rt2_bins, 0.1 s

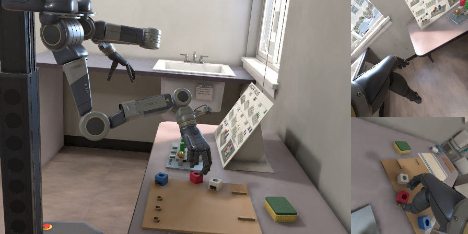R 532 -289 60, 0 0 -100, 44 -90 0, 47, tips 15 16 125, 24 78 125, 7 78 126, -10 41 66, -21 39 59. L 244 438 205, 0 0 -100, -100 0 0, 96, tips 15 12 123, 21 -106 124, 4 -106 125, -13 -107 122, -28 -104 102. Base. Camera 305 -1387 556, 12 95 -28, 99 -10 8

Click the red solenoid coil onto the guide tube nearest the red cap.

0 128 128 126 128 128 128 129 128 128 128 128 128 128 128 128 128 128 128 128 128 128 128 128 128 128 128 128 128 0 128 128 128 128 128 128 128 128 128 128 128 128 128 128 128 128 128 128
